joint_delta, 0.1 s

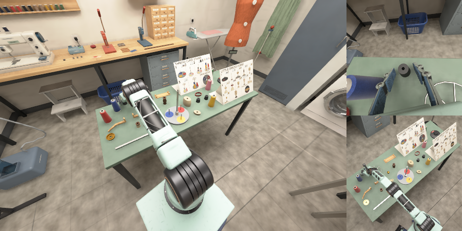R joints 4 74 -6 51 -137 -21 -49, 865 -47 30, 63 11 -77, 17 -99 0, 60. Torso joints 349. Base. Camera -17 87 704, 53 -41 -74, -61 -79 0

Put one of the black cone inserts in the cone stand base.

R500502501498501501499460 B500500500
